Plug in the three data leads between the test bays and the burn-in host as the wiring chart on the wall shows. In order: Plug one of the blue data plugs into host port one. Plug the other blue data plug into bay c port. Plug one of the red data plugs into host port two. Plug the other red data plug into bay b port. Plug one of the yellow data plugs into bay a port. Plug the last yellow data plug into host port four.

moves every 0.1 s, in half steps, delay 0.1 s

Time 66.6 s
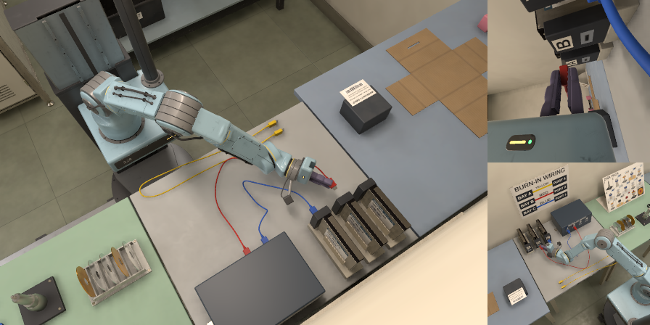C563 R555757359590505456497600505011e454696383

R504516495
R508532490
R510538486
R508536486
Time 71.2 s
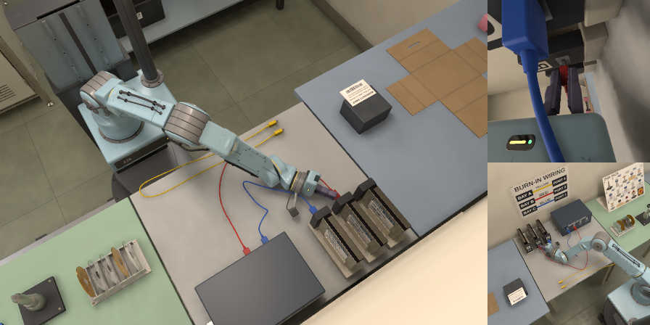C563 R559767354591505458497600505011e457706381

R508500476499504498500
hold
R508500479500504500500
hold
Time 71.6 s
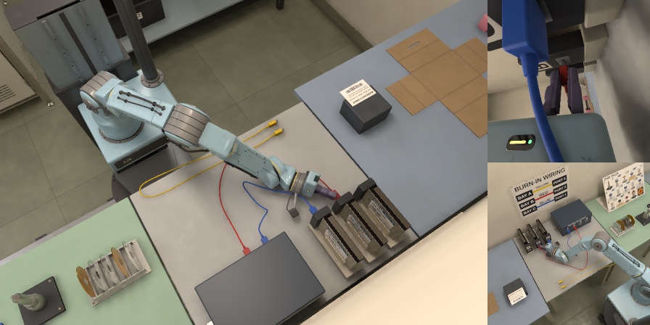C563 R559767354591504459498600504011e457707380

hold
R499500498500504500500
R494500499
hold
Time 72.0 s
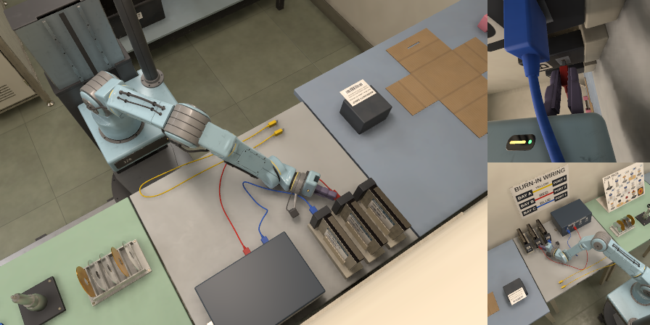C563 R559767353591504458497600505011e457706380

hold
hold
hold
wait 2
R501500502500502500500
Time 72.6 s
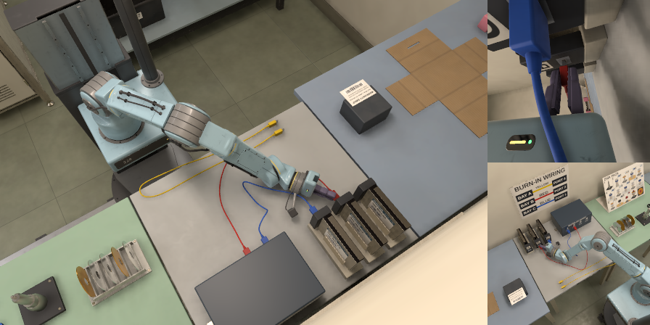C563 R559767353590504457497600505011e457706381

R501500502500504500500
R504498495
R505498490
R508500486
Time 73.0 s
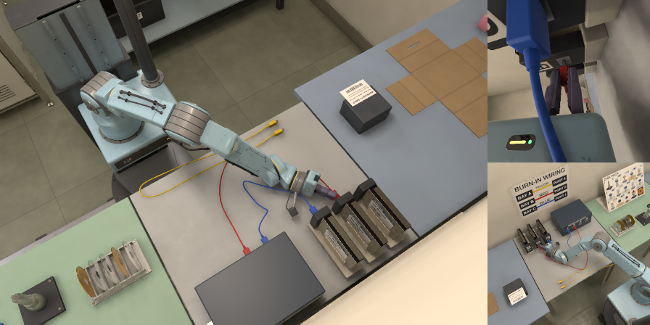C563 R559767354590505456497600505011e458706381

R508500483
R510500482
R509500480
R510500479
R509500477
